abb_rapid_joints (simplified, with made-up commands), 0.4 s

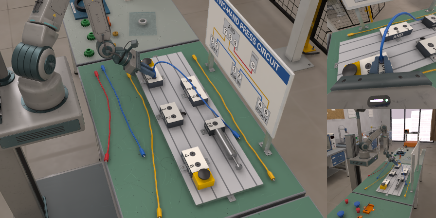R joints -54 51 -23 138 38 -45 23, 494 114 878, 77 -21 -61, -26 -96 0, 14. Torso joints 588. Camera 132 -1070 1928, 23 66 -72, 94 -33 0
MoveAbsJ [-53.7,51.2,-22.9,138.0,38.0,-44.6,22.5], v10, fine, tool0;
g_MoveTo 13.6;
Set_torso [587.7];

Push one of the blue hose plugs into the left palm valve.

MoveAbsJ [-52.6,53.2,-22.0,136.6,37.3,-43.8,23.0], v30, fine, tool0;
g_MoveTo 0.1;
